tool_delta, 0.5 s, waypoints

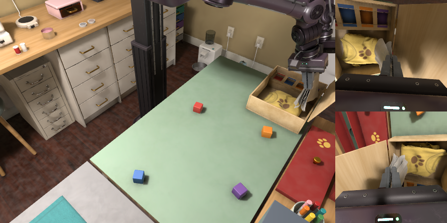R 506 561 675, 36 92 -14, -71 37 60, 3. L 584 562 765, 20 92 -33, 71 -37 -60, 4. Base. Camera 759, -1 72 70, 100 1 0

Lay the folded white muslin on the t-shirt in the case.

R503492525501500500502 L503508524498500500502 B500500500
